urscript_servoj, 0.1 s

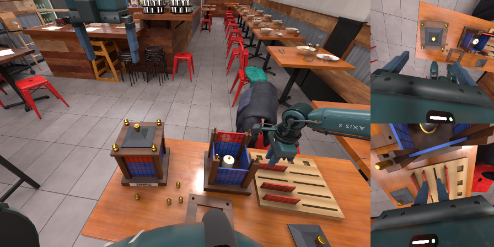R joints 96 42 -119 91 -86 65 135, 494 -239 163, 0 -1 -100, 100 3 0, 22. L joints 138 40 -120 81 124 -100 34, 476 263 510, 0 0 -100, 0 -100 0, 110. Torso joints 463. Base. Camera 112 14 639, 74 13 -66, 17 -99 0
servoj([1.6807, 0.7321, -2.0791, 1.5875, -1.4946, 1.1383, 2.3598]) # right
rq_move(204) # right
servoj([2.4099, 0.6964, -2.0974, 1.4119, 2.1651, -1.7373, 0.5969]) # left
rq_move(0) # left
set_torso([0.463])
set_base([0.000, 0.000, 0.0000])

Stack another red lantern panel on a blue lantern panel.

servoj([1.6278, 0.8134, -2.1260, 1.6203, -1.5608, 1.0582, 2.3398]) # right
servoj([2.4101, 0.6968, -2.0974, 1.4127, 2.1648, -1.7372, 0.5968]) # left
set_base([0.000, 0.000, 0.0001])
